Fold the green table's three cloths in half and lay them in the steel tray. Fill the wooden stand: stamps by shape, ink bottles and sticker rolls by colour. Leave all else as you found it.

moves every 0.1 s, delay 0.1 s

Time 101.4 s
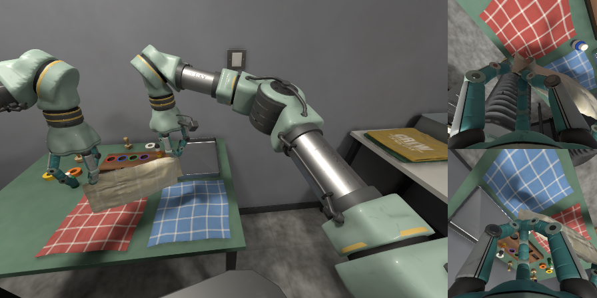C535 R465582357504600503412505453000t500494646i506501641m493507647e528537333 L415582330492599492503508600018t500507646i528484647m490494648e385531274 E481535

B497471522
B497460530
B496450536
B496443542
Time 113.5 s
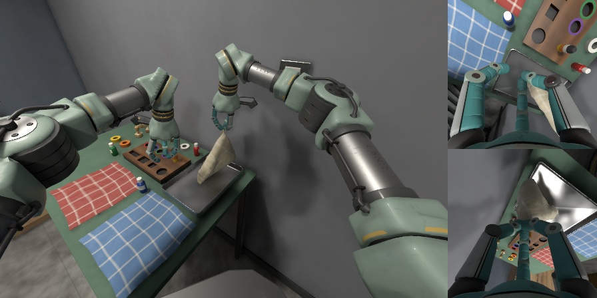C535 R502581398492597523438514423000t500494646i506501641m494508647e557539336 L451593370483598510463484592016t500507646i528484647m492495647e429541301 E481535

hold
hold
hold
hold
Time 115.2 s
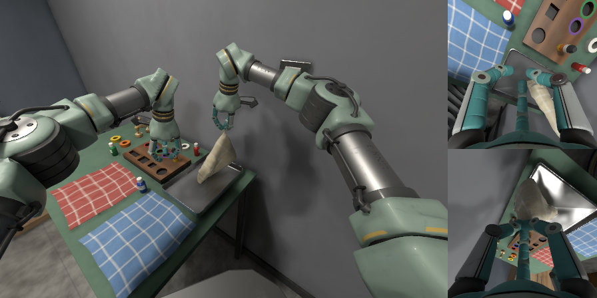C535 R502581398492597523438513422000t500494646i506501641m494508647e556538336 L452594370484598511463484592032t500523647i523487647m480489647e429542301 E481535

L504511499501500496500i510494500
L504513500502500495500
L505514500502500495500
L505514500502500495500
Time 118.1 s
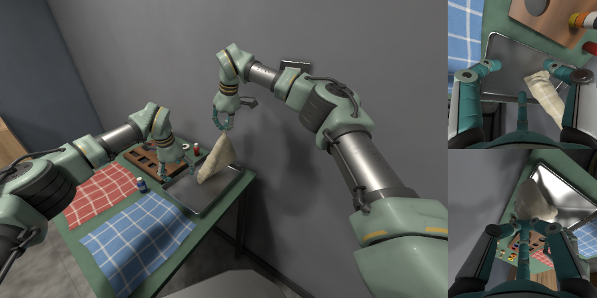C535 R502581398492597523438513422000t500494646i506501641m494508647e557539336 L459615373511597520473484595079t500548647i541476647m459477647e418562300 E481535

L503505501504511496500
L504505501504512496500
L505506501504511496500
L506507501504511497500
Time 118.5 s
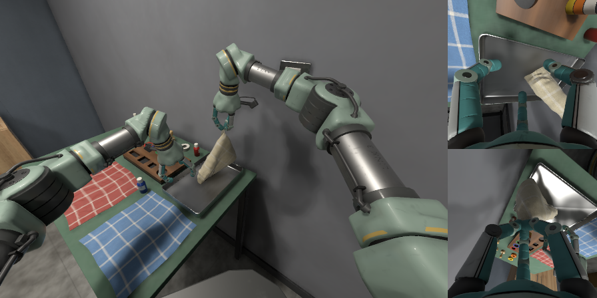C535 R502581398492597523438513422000t500494646i506501641m494508647e557539336 L461617374518596522485480597079t500548647i541476647m459477647e416566299 E481535

L506507502504511497500
L506507503504511497500
L507508503504511496500
L508508503504511496500
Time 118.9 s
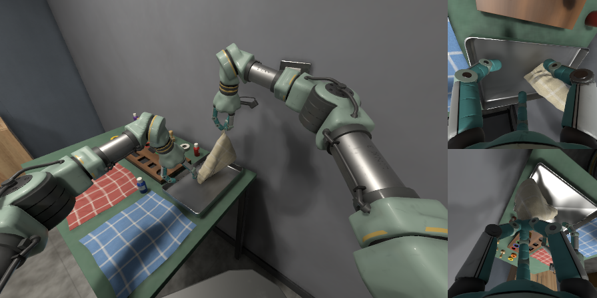C535 R502581398492597523438513422000t500494646i506501641m494508647e557539336 L464620375525594523497477597079t500548647i541476647m459477647e416569299 E481535

L508508503504511496500
L510508504503508497500
L512508505502505498500
L516508506
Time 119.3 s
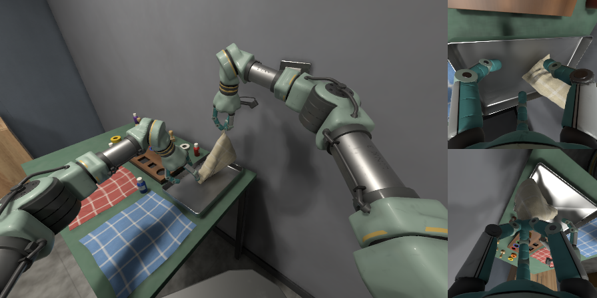C535 R502581398492597523438513422000t500494646i506501641m494508647e557539336 L467623377531592524506473596079t500548647i541476647m459477647e418572299 E481535

L518508506
L518507505
L516506504
L512504503
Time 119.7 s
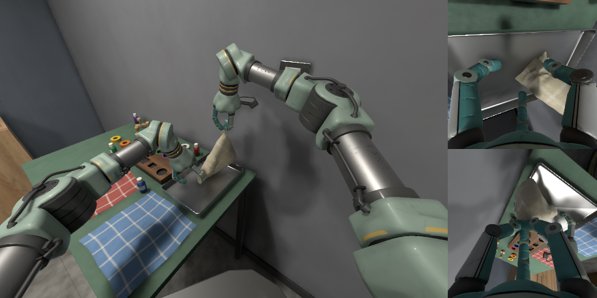C535 R502581398492597523438513422000t500494646i506501641m494508647e557539336 L473626379531592524507473596079t500548647i541476647m459477647e424573301 E481535

L508502502
L504500501
hold
hold
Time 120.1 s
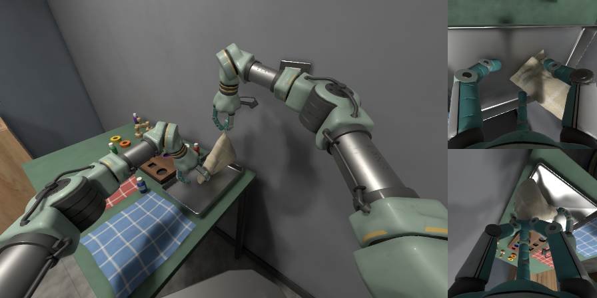C535 R502581398492597523438513422000t500494646i506501641m494508647e557539336 L475627380531592524507473596079t500548647i541476647m459477647e427573302 E481535

hold
L501498498
L503497499
L504496500
L505496500
L505496500
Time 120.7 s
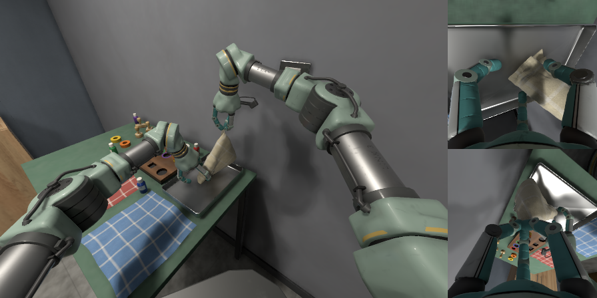C535 R502581398492597523438513422000t500494646i506501641m494508647e557539336 L476626381531592524506473596079t500548647i541476647m459477647e429573302 E481535

L504497499
L502497499
hold
hold
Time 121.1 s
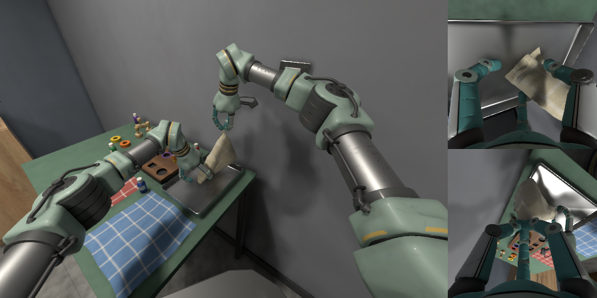C535 R502581398492597523438513422000t500494646i506501641m494508647e557539336 L477626381531592524507473596079t500548647i541476647m459477647e430572302 E481535

hold
Lt500482500m512506500
hold
Lt500482500m512507500
Lm511506499
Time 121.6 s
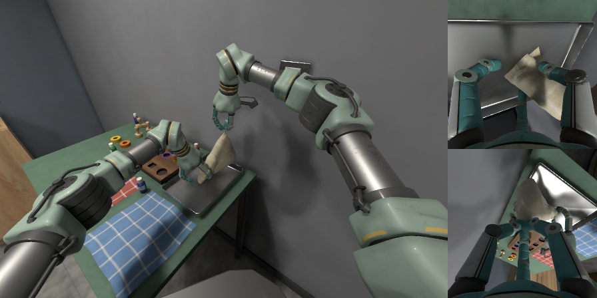C535 R502581398492597523438513422000t500494646i506501641m494508647e557539336 L478626381531592524506473596062t500533647i541476647m468481647e430572302 E481535

hold
hold
hold
Lm501501500
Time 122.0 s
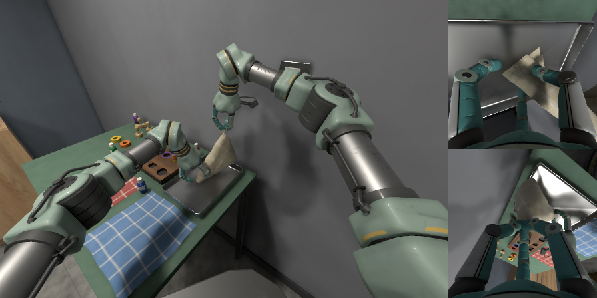C535 R502581398492597523438513422000t500494646i506501641m494508647e557539336 L478626381531592524507473596051t500527647i541476647m477486646e430572302 E481535

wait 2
Lt500488501m507504502
hold
Lt500487499m508505500
Lt500486497m510506498
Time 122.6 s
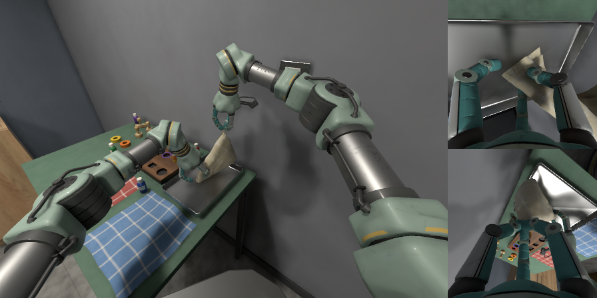C535 R502581398492597523438513422000t500494646i506501641m494508647e557539336 L478626381531592524506473596038t500515648i541476647m483490648e430572302 E481535

Lm511507497
Lm511506497
Lt500498499
hold
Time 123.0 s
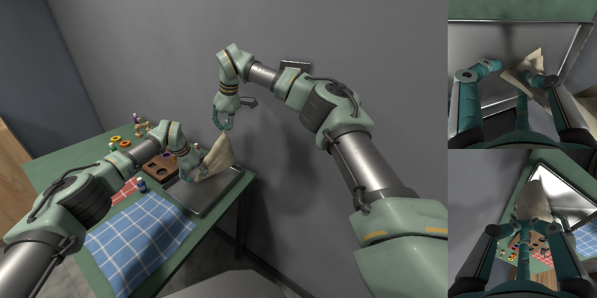C535 R502581398492597523438513422000t500494646i506501641m494508647e557539336 L478626381531592524506473596028t500507646i541476647m490494647e430572302 E481535

hold
hold
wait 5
R499499499 L499497497500500501500
R498499500 L497495495499499502500
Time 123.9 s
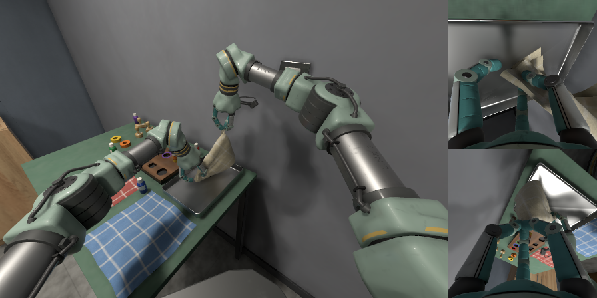C535 R502581398492597523438513422000t500494646i506501641m494508647e557539336 L478626381531592524506473596028t500507646i541476647m490494647e430572302 E481535

R496501502501500500500 L494491493499497503500
R494502503 L492488491498495503500
R493503504502500500500 L489484489497494504500
R491504505 L488481488496493505500
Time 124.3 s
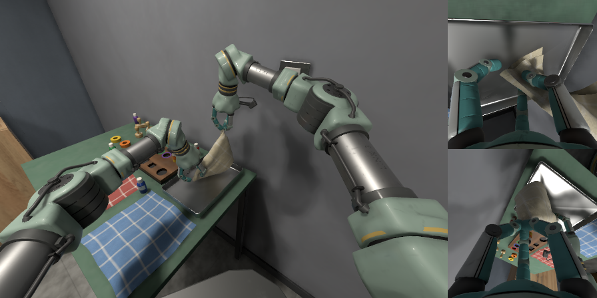C535 R501582399492597523438514422000t500494646i506501641m494508647e554539337 L476623380527593523504475597028t500507646i541476647m490494647e428570302 E481535

R491505507502500501500 L487479488496492507500
R490505507502499501500 L486478488496491507500
R490505508502500501500 L486480488496490508500
R489505507502500501500 L486480488496490507500
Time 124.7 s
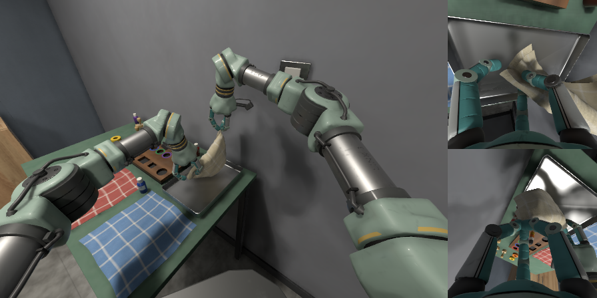C535 R498584402492596525439515423000t500494646i506501641m494508647e551541337 L471617376518596521496479598028t500507646i541476647m490494647e425563302 E481535

R489506507503500501500 L487481489495491507500
R490506507503500501500 L487482490495491507500
R489506507503500501500 L487483492496491507500
R489505507502500501500 L488484493496490508500
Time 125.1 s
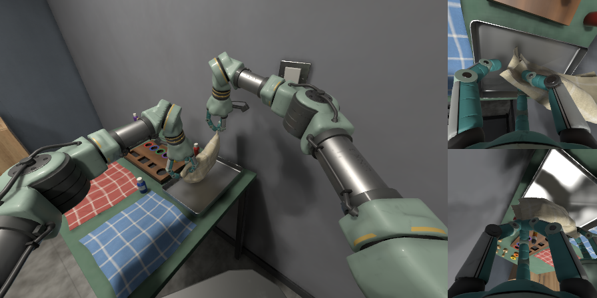C535 R495587405490596528438516423000t500494646i506501641m494508647e547543337 L467611373508598517487484598028t500507646i541476647m491494647e426557302 E481535

R489506507502500501500 L487484494497490508500
R489506507502500501500 L487484495497490508500
R489506507503500501500 L486485497497490508500
R489505507503500501500 L486486498497490507500
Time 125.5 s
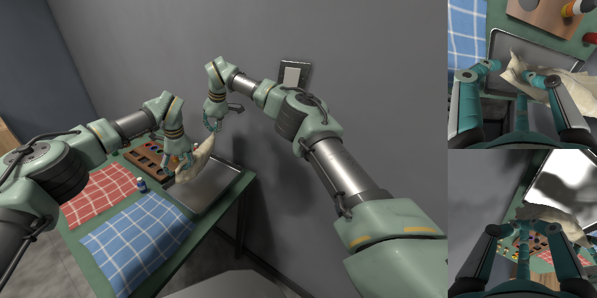C535 R491589409489595530438517423000t500494646i506501641m494508647e542545337 L462607372497599514477485596028t500507646i541476647m491494647e428551302 E481535

R489505506503500501500 L487488499497491507500
R490505506 L487488500497491507500
R491504504502500501500 L488490500498492506500
R492503503 L490492501498493505500
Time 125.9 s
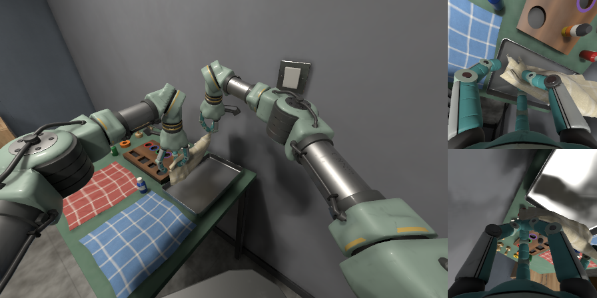C535 R487591412489594532438519424000t500494646i506501641m494508647e537547337 L457603372488599510468487594028t500507646i541476647m491494647e434547303 E481535

R494502502 L492494500499495504500
L495495499499497503500
R498500499501500500500 L496497498500498502500
R499499498 L498498498
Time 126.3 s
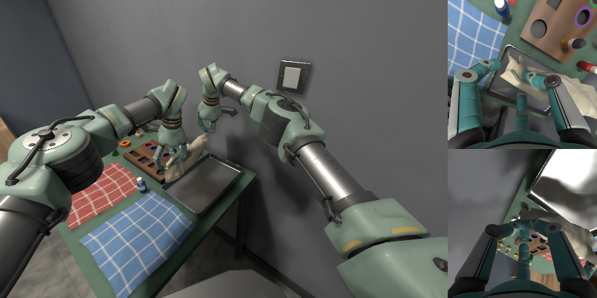C535 R485592413488594533438519424000t500494646i506501641m494508647e534547337 L455601373483598507463487592028t500507646i541476647m491494647e437546303 E481535

hold
hold
hold
hold
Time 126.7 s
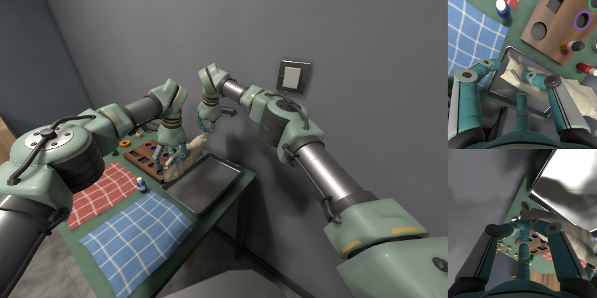C535 R485592413488593534438519424000t500494646i506501641m494508647e534547337 L455601373482598507463486592028t500507646i541476647m491494647e437546303 E481535

hold
R500499496
hold
R501499496
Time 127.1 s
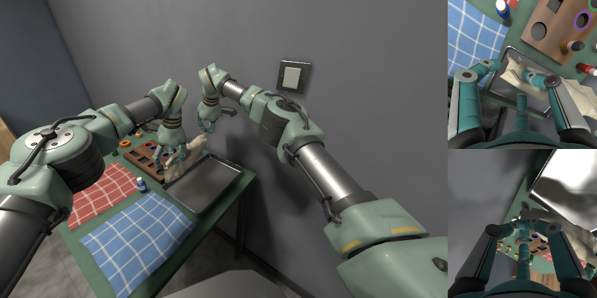C535 R485592413488593534438519424000t500494646i506501641m494508647e534547337 L455601373482598507463486592028t500507646i541476647m491494647e437546303 E481535

hold
hold
hold
R501498496
R504498494499500499500 L501499496
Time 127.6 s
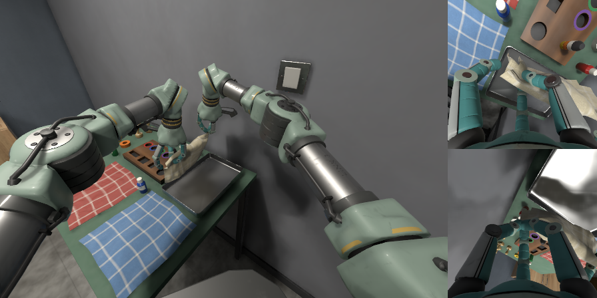C535 R485593413488593534438519424000t500494646i506501641m494508647e535547337 L455601373482598507463486592028t500507646i541476647m491494647e437546303 E481535

R509499490 L502500496
R512500488498500498500 L503501495
R513501487498500498500 L503502495
R511502489497500498500 L503503495
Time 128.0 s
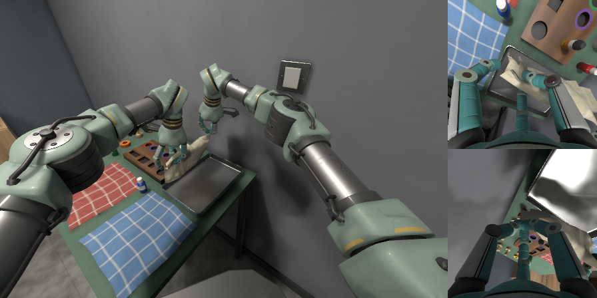C535 R488593411489594532438519424000t500494646i506501641m494508647e540547338 L455601372482598507463486592028t500507646i541476647m491494647e437546303 E481535

R509502490497500498500 L502504495
R508503491497500498500 L502505495
R507504492497500498500 L502506495
R506506493 L503508495501500500500
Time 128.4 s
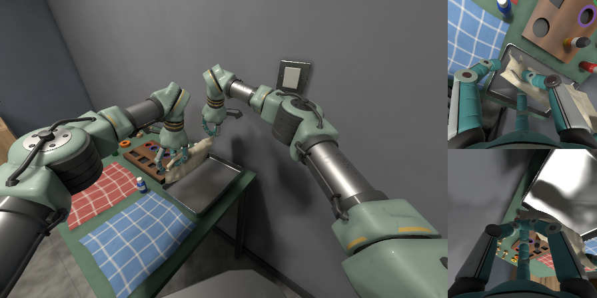C535 R491594408492595529438518423000t500494646i506501641m494508647e543547338 L456603372482598507463486592028t500507646i541476647m491494647e436547303 E481535

R506509494499500498500e499511502 L503510495
R505512495 L503514495
R504515495499500498500 L503517496501500500500
R503517495 L503518496
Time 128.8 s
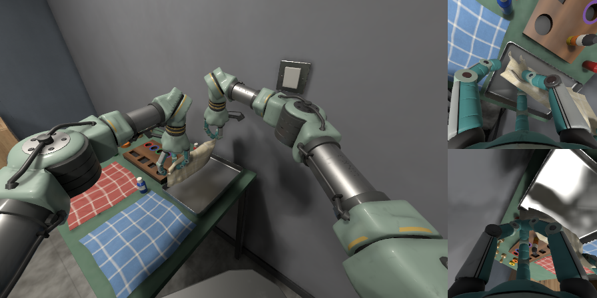C535 R493598407493596528439518423000t500494646i506501641m494508647e545550338 L458607371482598508463485592028t500507646i541476647m491494647e434550303 E481535

R503518495 L503518496501500501500
R505519494499501498500 L504516495
R507520493 L506516493501500501500
R509521492498501497500 L509515491
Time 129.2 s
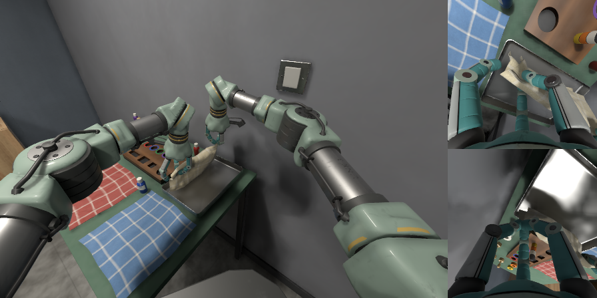C535 R495604405495596526439518423000t500494646i506501641m494508647e547554339 L459613370481598509463484592028t500507646i541476647m491494647e434554303 E481535

R511522491 L510514490
R512522489498500497500 L511513490e502516501
R513522489498500497500 L512513489501500501500e503514501
R513520489498500497500 L512511489e503513501
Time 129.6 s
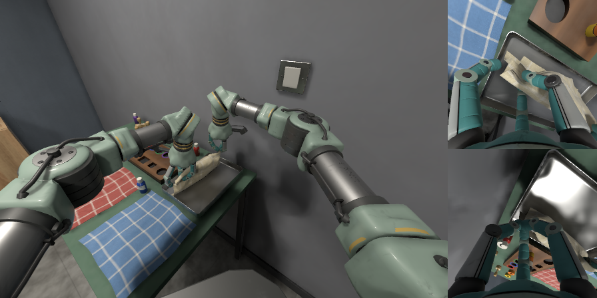C535 R498611403498597525439518423000t500494646i506501641m494508647e550557339 L462618368481598510463484591028t500507646i541476647m491494647e433556304 E481535

R512520489498500498500 L512511489e504511501
R511515490498500498500 L510508490e503508501
R510514490498500498500 L510508491
R510513490498500498500 L509507491501500500500
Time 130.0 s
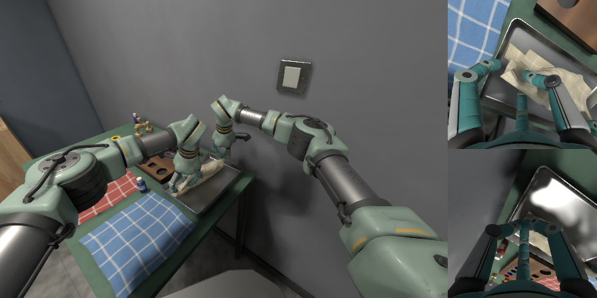C535 R503619400501597522439518423000t500494646i506501641m494508647e555561339 L466623364480597510463483591028t500507646i541476647m491494647e433560304 E481535

R510512490 L508507492
R510511491499500498500 L508506492
R509510491499500498500 L508506492
R509509491498501498500 L508505492
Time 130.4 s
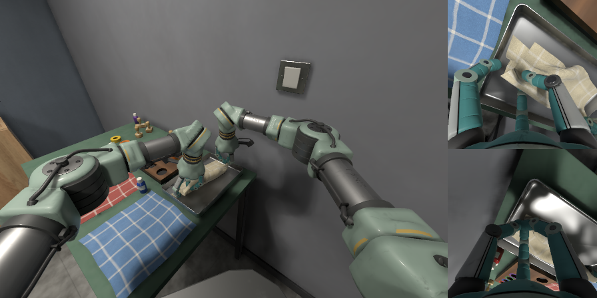C535 R506623397502598521440518422000t500494646i506501641m494508647e558563339 L469625362480597511463482591028t500507646i541476647m491494647e433561304 E481535

R509508491 L507504492501500501500
R509507491498500498500 L507503492
R508505492 L507502493
R505503494 L504501494
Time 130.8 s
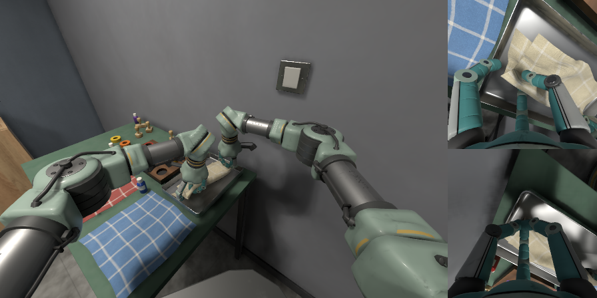C535 R509627394505598519440518422000t500494646i506501641m494508647e561564338 L472627360479597512463481591028t500507646i541476647m491494647e434563304 E481535

hold
L500499498
R500498498
hold
hold
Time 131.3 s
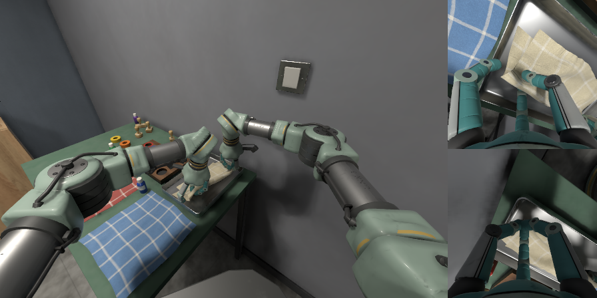C535 R510628394505598518440518422000t500494646i506501641m494508647e562565338 L473628359479597512463481591028t500507646i541476647m491494647e434563304 E481535

hold
R499498499
R499498500
hold
R499498500
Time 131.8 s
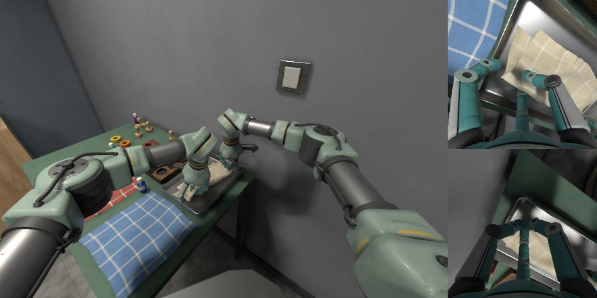C535 R510627394505598518440518422000t500494646i506501641m494508647e562564338 L473628359479597512463481591028t500507646i541476647m491494647e434563304 E481535

hold
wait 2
Lm493497500
hold
Lm493497500
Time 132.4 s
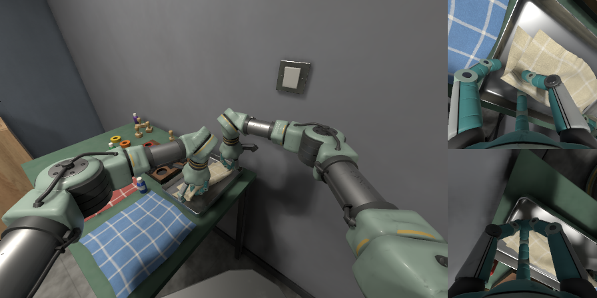C535 R510627394505598518440518422000t500494646i506501641m494508647e562564338 L473628359479597512463481591029t500506645i541476647m487492647e434563304 E481535

Lm493496499
Lm493496499
Lm492496499
Lm490495500
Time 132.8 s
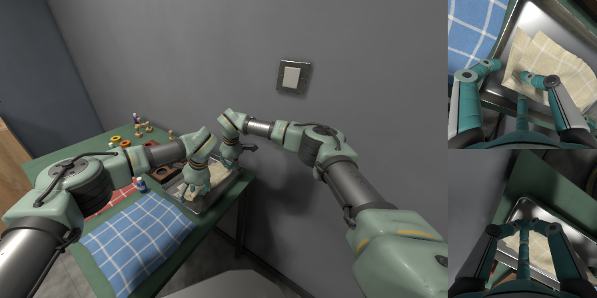C535 R510627394505598518440518422000t500494646i506501641m494508647e562564338 L473628359479597512463481591034t500505645i541476647m480489646e434563304 E481535

Lm490494501
Lm491495501
hold
Lm497498500
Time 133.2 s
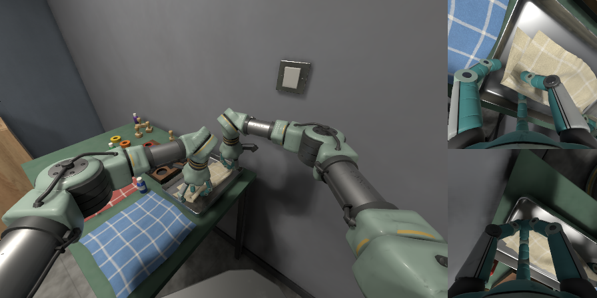C535 R510627394505598518440518422000t500494646i506501641m494508647e562564338 L473628359479597512463481591042t500505645i541476647m470483647e434563304 E481535

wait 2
Rt500522484i483492487m528480475 L501499497499500498500
R500498498t500509493i493498496m514488488 L502500496498500497500
Rt500493499i506506504m496498498 L503500495498500495500
Rt500487501i511509506m490502500 L503500495497500495500
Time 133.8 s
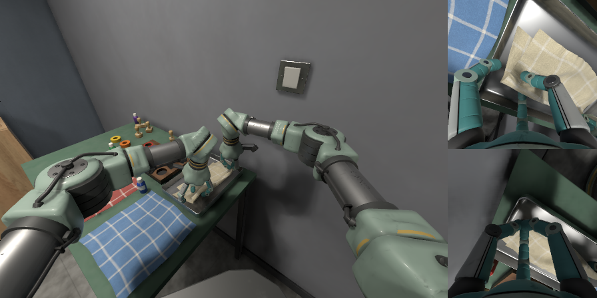C535 R510627394505598518440518422000t500493646i506501641m494508646e562564338 L473628359481598510463483591043t500505645i541476647m468481647e434564304 E481535

R500497498t500487501i512511507m488502501 L503499494497500494500
Rt500492501i508506504m491503502 L502499495497500495500
R501497498t500498500i503502501m497501501 L501499495497500495500
R501497498 L502499495498500495500
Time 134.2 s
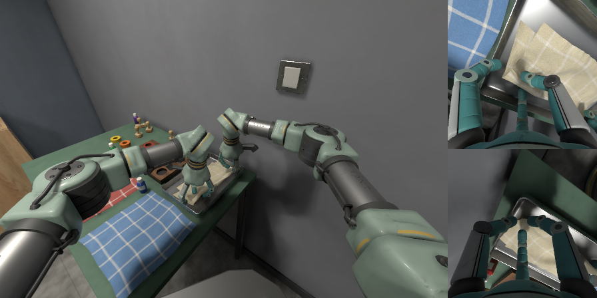C535 R510627394505598518440518422023t500480647i517510647m483509647e562564338 L475628357487599507462488592043t500505645i540477647m468481647e432565303 E481535

R500496498i499499499 L502497495498500495500
R500495497 L502496495
R500494497 L501493495499500497500
R500492497 L501491496499500498500
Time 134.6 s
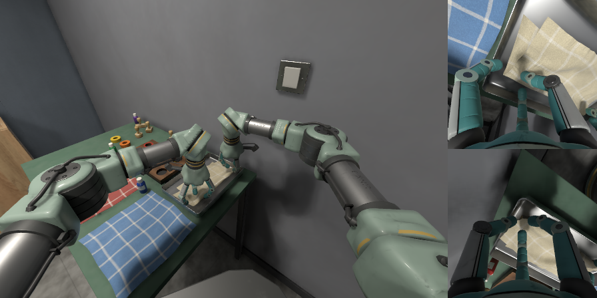C535 R511627394505598518440518422022t500480647i516510647m483509647e562564338 L476628356491599505462492592042t500505645i540477647m468481647e431565303 E481535

R500491497 L501488496499500498500
R499491497 L501487497
R500493497 L500490497
hold
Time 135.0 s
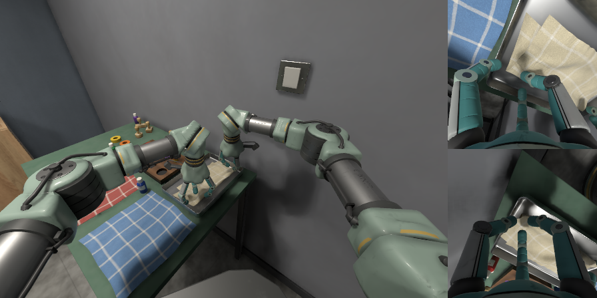C535 R511624393505598518440518422022t500480647i516509646m483509647e563563338 L476625356493600504462494592043t500505645i541476647m468481647e430563303 E481535

hold
hold
R498496499t500496500i504502500m496503500 L498496499500500499500t500512502i484509500m507504500
R497492499t500488500i511506500m489507500 L498492498t500528502i489506500m502501500
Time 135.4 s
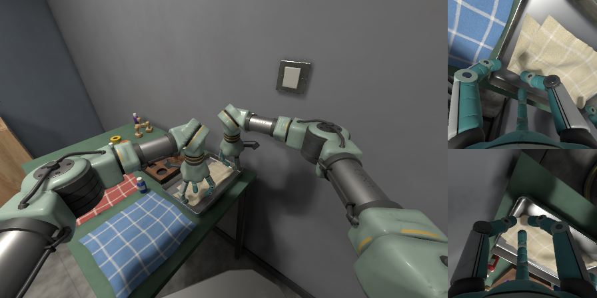C535 R511623393505598518440518422023t500480647i517510646m483510647e563562338 L476624355493600504462494592042t500507645i539478647m469482647e430563303 E481535

R495487498t500485500i514508500m487508500 L496487498499500498500i492505499
R493482498500500501500 L495483497t500518500
R492479498 L494480498499500498500
R492478498 L494478497499500498500
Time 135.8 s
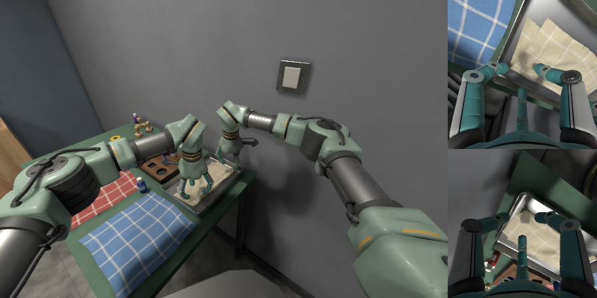C535 R509619393504598518440517422053t500465647i530517646m471517647e562559338 L475619355495600503462496592053t500534647i530483646m470483647e428560303 E481535

R492478498501500501500 L494478497499500498500
R492478498 L494478497499500498500t500501500
R492479498501500501500 L494478498499500498500
R492479498500500501500 L494480497499500497500
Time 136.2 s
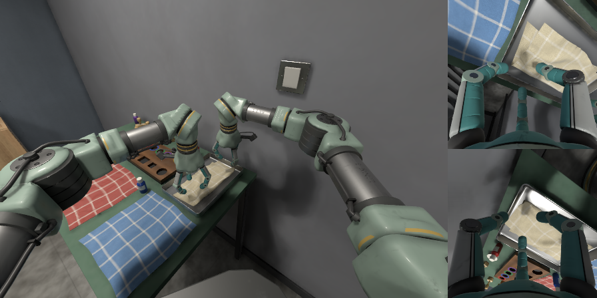C535 R507613393504598519440517422054t500465647i531518646m470517647e561556338 L473613355497600502462498592054t500535647i530483646m470482647e427557302 E481535

R493482499500500501500 L494483498499500498500
R495486499500500501500 L496487498
L498491498
L499495498
